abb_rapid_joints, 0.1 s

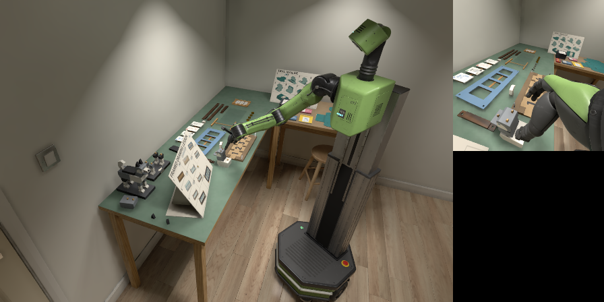R joints 2 41 91 -113 147, 353 -545 160, 20 -36 -91, -85 -53 2, 72, tips 15 3 125, 24 90 126, 7 90 125, -10 40 66. Torso joints 851. Base. Camera 1212 553 1072, -50 -65 -57, -80 60 2
MoveAbsJ [2.4,40.8,90.6,-112.7,146.8], vmax, fine, tool0;
g_MoveTo 71.6;
Set_thumb [14.7,3.3,124.6];
Set_index [23.6,90.0,125.5];
Set_middle [6.6,89.8,125.4];
Set_ring [-10.0,40.4,66.1];
Set_torso [850.8];
Set_base [0.0,0.0,0.0];

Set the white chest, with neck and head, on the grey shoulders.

MoveAbsJ [2.5,40.8,90.5,-112.8,146.7], vmax, fine, tool0;
Set_index [23.6,90.2,125.5];
Set_middle [6.6,90.0,125.5];
Set_ring [-9.9,40.4,66.2];
Set_torso [847.7];
Set_base [0.2,0.0,0.0];
